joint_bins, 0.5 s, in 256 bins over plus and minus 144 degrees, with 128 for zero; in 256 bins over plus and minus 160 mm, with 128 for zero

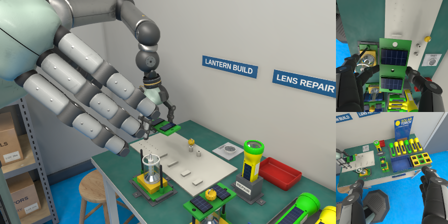R joints 115 78 -78 141 -70 11 -142, 457 -204 485, 53 43 -73, 60 -80 -3, 126, tips 0 -75 145, 23 74 147, 0 74 147, -23 74 147. L joints 101 65 -116 129 -71 -14 17, 426 307 191, 16 2 -99, 69 72 12, 54, tips 0 38 145, 23 -79 144, 0 -33 146, -23 -83 143. Torso joints 840. Base. Camera 569 -464 587, -14 90 -41, 99 14 -2

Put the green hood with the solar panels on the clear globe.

128 128 128 128 128 128 128 255 128 128 128 128 128 128 128 128 128 128 128 128 124 112 130 124 128 137 140 80 128 128 128 128 128 128 128 128 128 128 131 130 127 128 128 128
